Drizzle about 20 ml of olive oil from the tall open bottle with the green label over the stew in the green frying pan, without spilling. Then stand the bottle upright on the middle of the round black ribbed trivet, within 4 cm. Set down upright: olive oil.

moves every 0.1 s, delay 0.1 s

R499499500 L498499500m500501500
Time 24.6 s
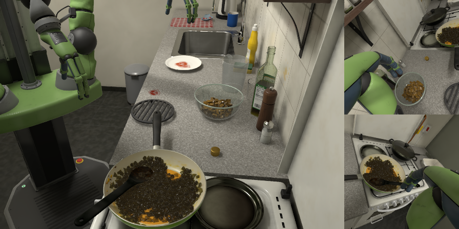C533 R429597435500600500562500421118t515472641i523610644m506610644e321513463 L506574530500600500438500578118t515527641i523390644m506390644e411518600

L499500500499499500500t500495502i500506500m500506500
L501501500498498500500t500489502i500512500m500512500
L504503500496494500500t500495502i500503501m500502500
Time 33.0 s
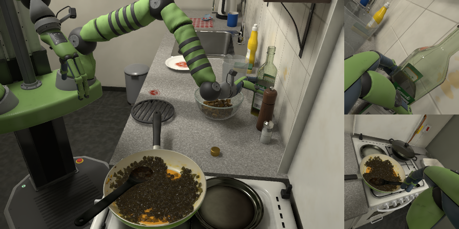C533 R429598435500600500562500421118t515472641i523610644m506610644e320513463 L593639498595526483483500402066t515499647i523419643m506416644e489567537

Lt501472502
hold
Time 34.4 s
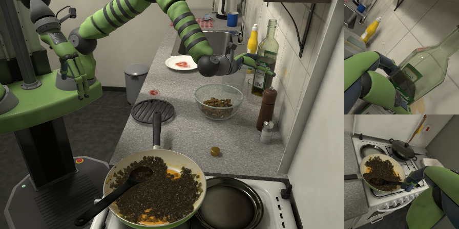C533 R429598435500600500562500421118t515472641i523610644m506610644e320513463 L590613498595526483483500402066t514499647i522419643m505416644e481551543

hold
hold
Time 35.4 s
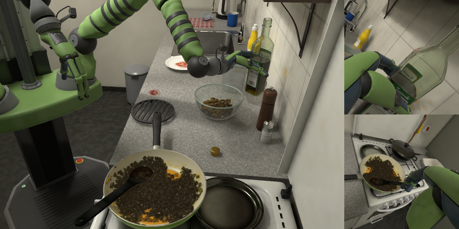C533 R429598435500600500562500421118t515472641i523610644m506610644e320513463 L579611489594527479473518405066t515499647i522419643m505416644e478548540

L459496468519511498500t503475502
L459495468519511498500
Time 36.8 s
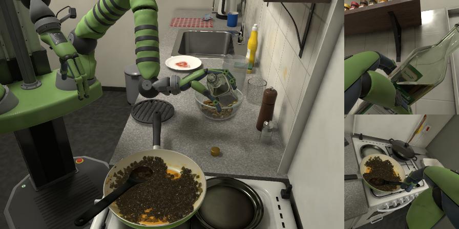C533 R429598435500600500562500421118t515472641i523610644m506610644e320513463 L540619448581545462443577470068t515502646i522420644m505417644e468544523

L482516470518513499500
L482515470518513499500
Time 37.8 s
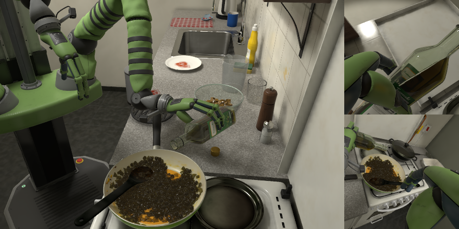C533 R429598435500600500562500421118t515472641i523610644m506610644e320513463 L528634425573559464448581527068t515501646i523420644m506417644e465548512

L496504497505500496500
L497502498504500497500
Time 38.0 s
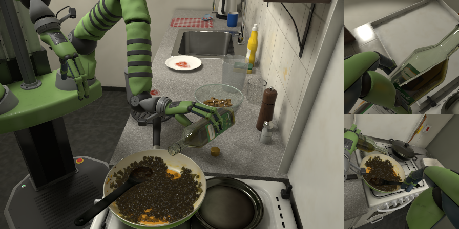C533 R429598435500600500562500421118t515472641i523610644m506610644e320513463 L527636425574558466450581530068t515501646i523420644m506417644e464549510

L498500499503500498500
hold
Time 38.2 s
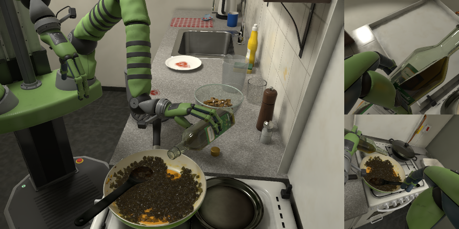C533 R429598435500600500562500421118t515472641i523610644m506610644e320513463 L527636424575557467452581532068t515501646i523420644m506417644e464549509

hold
L498497501500500499500
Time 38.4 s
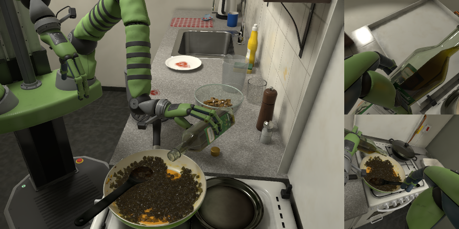C533 R429598435500600500562500421118t515472641i523610644m506610644e320513463 L527636424575557468452581532068t515501646i523420644m506417644e464549509

hold
hold
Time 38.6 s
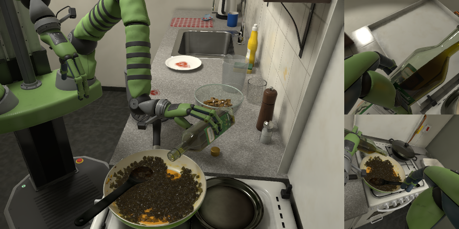C533 R429598435500600500562500421118t515472641i523610644m506610644e320513463 L527636425576557468452582532068t515501646i523420644m506417644e464550509

hold
L499498500
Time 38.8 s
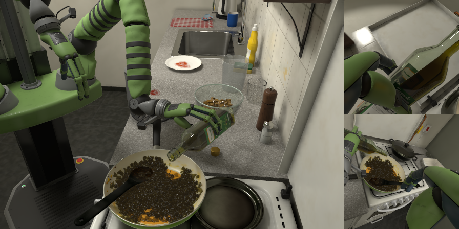C533 R429598435500600500562500421118t515472641i523610644m506610644e320513463 L527636425576557467452582532068t515501646i523420644m506417644e464550509

hold
hold
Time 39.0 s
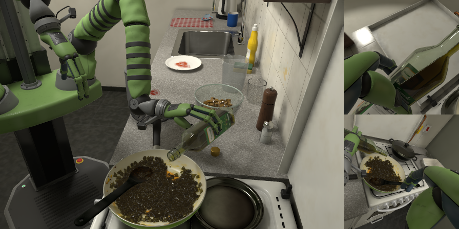C533 R429598435500600500562500421118t515472641i523610644m506610644e320513463 L527636424576557467452582532068t515501646i523420644m506417644e464550509

hold
hold
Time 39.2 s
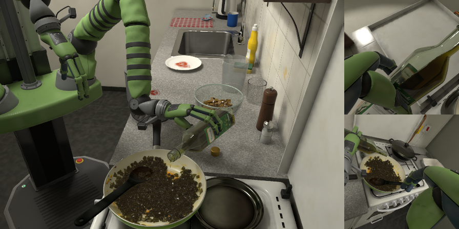C533 R429598435500600500562500421118t515472641i523610644m506610644e320513463 L527636424576557467452582532068t515501646i523420644m506417644e464550509

hold
hold
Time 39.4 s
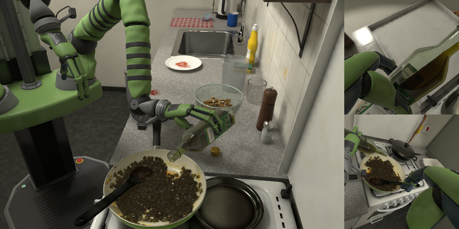C533 R429598435500600500562500421118t515472641i523610644m506610644e320513463 L527636424576557467452582532068t515501646i523420644m506417644e464550509

hold
hold
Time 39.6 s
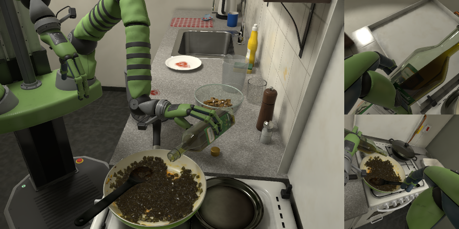C533 R429598435500600500562500421118t515472641i523610644m506610644e320513463 L527636424576557467452582532068t515501646i523420644m506417644e464550509

hold
hold
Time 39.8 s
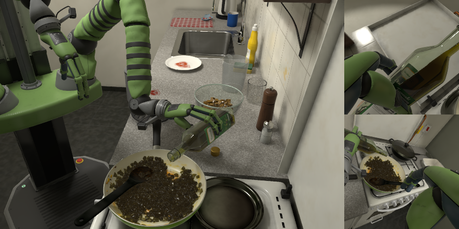C533 R429598435500600500562500421118t515472641i523610644m506610644e320513463 L527636424576557467452582532068t515501646i523420644m506417644e464550509

hold
hold
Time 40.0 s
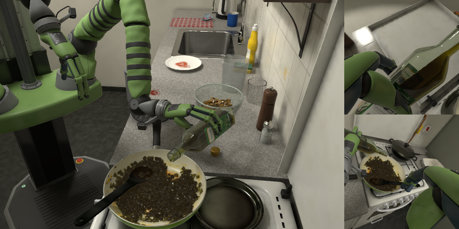C533 R429598435500600500562500421118t515472641i523610644m506610644e320513463 L527636424576557467452582532068t515501646i523420644m506417644e464550509

hold
hold
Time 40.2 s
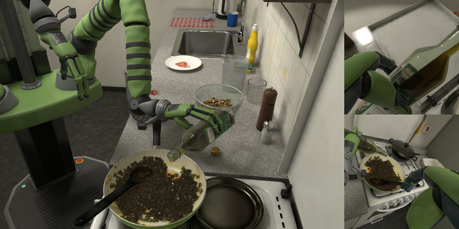C533 R429598435500600500562500421118t515472641i523610644m506610644e320513463 L527636424576557467452582532068t515501646i523420644m506417644e464550509

hold
Lt501475503i499518498
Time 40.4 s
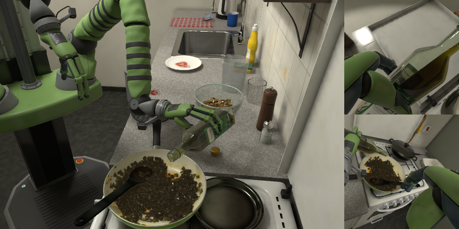C533 R429598435500600500562500421118t515472641i523610644m506610644e320513463 L527636424576557467452582532068t515501646i523420644m506417644e464550509

hold
hold
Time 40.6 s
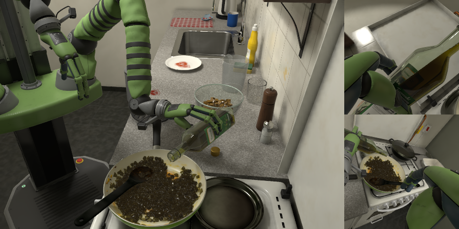C533 R429598435500600500562500421118t515472641i523610644m506610644e320513463 L527636424576557467452582532068t515501646i523420644m506417644e464550509

hold
hold
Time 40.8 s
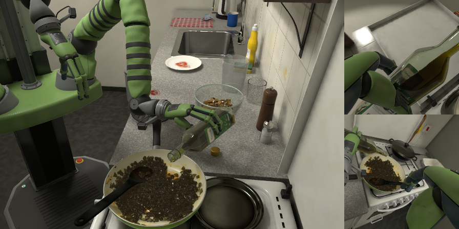C533 R429598435500600500562500421118t515472641i523610644m506610644e320513463 L527636424576557467452582532067t515501646i523420644m506417644e464550509

hold
hold
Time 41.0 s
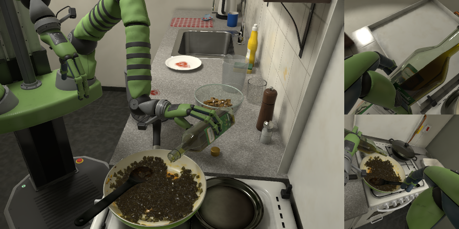C533 R429598435500600500562500421118t515472641i523610644m506610644e320513463 L527636424576557467452582532067t515501646i523420644m506417644e464550509

hold
hold
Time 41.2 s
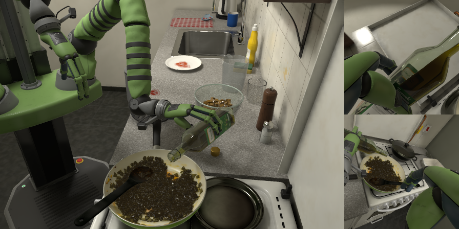C533 R429598435500600500562500421118t515472641i523610644m506610644e320513463 L527636424576557467452582532067t515501646i523420644m506417644e464550509

hold
hold
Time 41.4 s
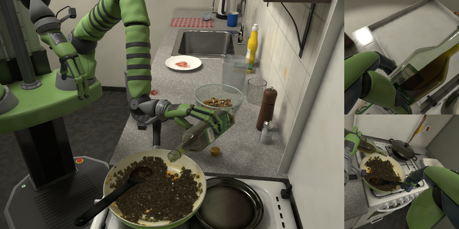C533 R429598435500600500562500421118t515472641i523610644m506610644e320513463 L527636424576557467452582532067t515501646i523420644m506417644e464550509

hold
hold
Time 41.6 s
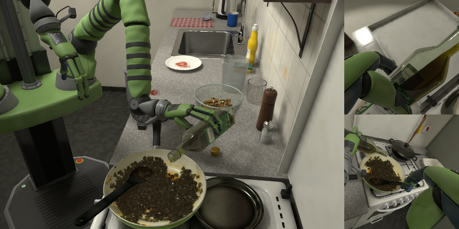C533 R429598435500600500562500421118t515472641i523610644m506610644e320513463 L527636424576557467452582532067t515501646i523420644m506417644e464550509

hold
hold
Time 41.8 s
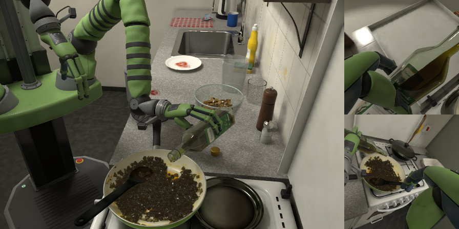C533 R429598435500600500562500421118t515472641i523610644m506610644e320513463 L527636424576557467452582532067t515501646i523420644m506417644e464550509

hold
hold
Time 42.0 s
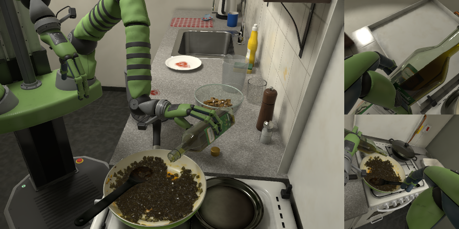C533 R429598435500600500562500421118t515472641i523610644m506610644e320513463 L527636424576557467452582532067t515501646i523420644m506417644e464550509

hold
hold
